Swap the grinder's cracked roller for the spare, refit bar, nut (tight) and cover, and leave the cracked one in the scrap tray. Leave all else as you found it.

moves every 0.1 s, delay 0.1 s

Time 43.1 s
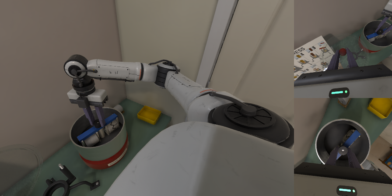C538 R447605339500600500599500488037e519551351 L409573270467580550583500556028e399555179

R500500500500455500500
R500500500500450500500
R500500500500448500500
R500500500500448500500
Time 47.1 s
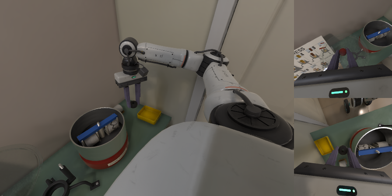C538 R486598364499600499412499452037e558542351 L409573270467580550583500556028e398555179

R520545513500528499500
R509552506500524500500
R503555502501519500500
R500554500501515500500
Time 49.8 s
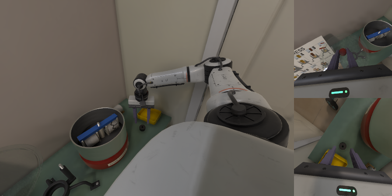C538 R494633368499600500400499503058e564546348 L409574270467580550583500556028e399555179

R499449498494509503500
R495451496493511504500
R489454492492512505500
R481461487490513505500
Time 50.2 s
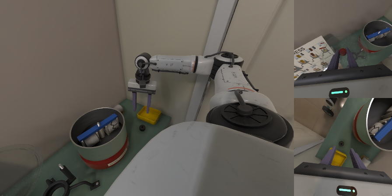C538 R493610367493599493401494516058e568542347 L409574270467580550583500556028e399555179

R473471483489513505500
R466482479489513505500
R460491475490513505500
R456496473490513504500e479501508
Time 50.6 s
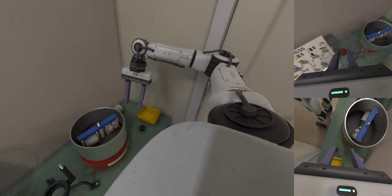C538 R482597360483596480407491536058e564542349 L409574270467580550583500556028e399555179

R454498471489512504500
R454498472489511504500
R454499472490510503500
R457503473491510503500
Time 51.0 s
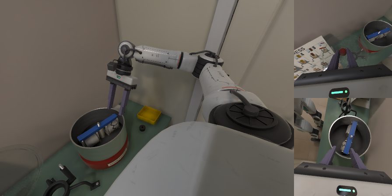C538 R462596348473591469416493554058e553544352 L409574270467580550583500556028e399555179

R462511476491509502500
R473518484492507502500
R488524493495505502500
R498525498
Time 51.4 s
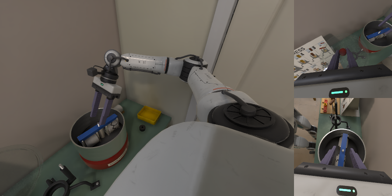C538 R446600338466586461424499565058e543548353 L409574270467580550583500556028e399555179

R501520500
R500513500500500500500
hold
hold
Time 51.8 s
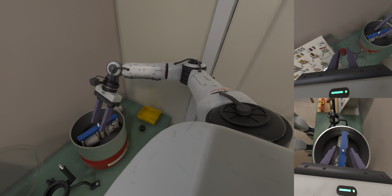C538 R445609337465585461425500566058e543551353 L409574270467580550583500556028e399555179

hold
R500500501
R500500501500500500460
R500500500500500500460
R500500499500500500460
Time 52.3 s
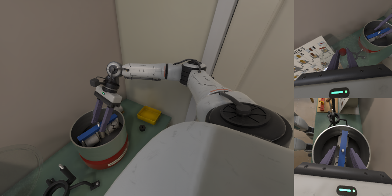C538 R445609337465585461425500566058e543551353 L409574270467580550583500556028e399555179

hold
hold
R500500500500500500463
hold
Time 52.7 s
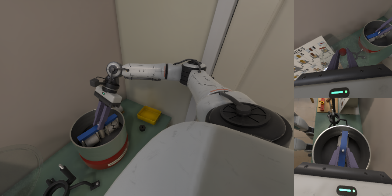C538 R445609337465585461425500566025e543551353 L409574270467580550583500556028e399555179

hold
R500498500
R500490500
R500480500e501491501
R501471500
R505468500
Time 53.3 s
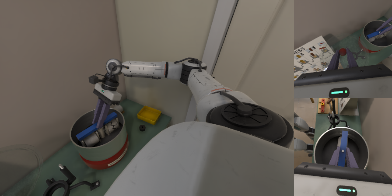C538 R445605337465585461425500566025e543549353 L409574270467580550583500556028e399555179

R522476501500498500500
R540486501499496500500
R550494500499495500500
R553498500500494500500
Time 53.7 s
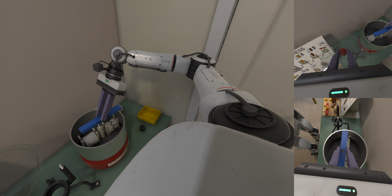C538 R454594338465585460424499564025e551545352 L409574270467580550583500556028e399555179

R554500499500492499500
R553501500499492499500
R551508500499493499500
R547516500500494500500
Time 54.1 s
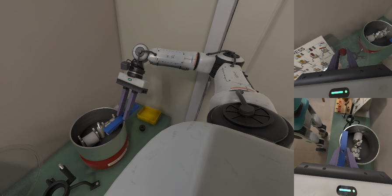C538 R477594338470585457418499557025e570541346 L409574270467580550583500556028e399555179

R533531500
R519544500
R508551501
R502552501500500499500
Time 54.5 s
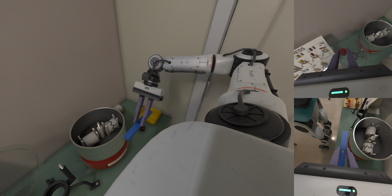C538 R492606338472584455415499552025e580538340 L409574270467580550583500556028e398555179

R500552500
R500551500
R500548501
R500544501
